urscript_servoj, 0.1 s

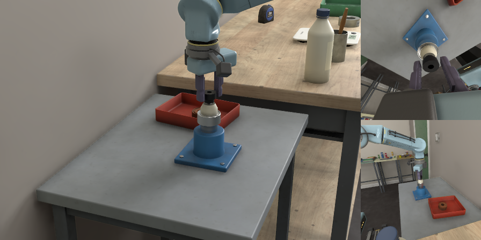R joints -24 38 -4 71 -22 84 27, 618 215 153, 0 -1 -100, -52 -86 1, 37. Torso joints 458. Camera 262 1191 555, 35 -84 -41, -92 -38 -1
servoj([-0.4109, 0.6643, -0.0702, 1.2438, -0.3918, 1.4676, 0.4629])
rq_move(125)
set_torso([0.458])

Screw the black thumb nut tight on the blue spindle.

servoj([-0.3540, 0.6448, 0.0457, 1.2792, -0.4576, 1.4444, 0.0468])
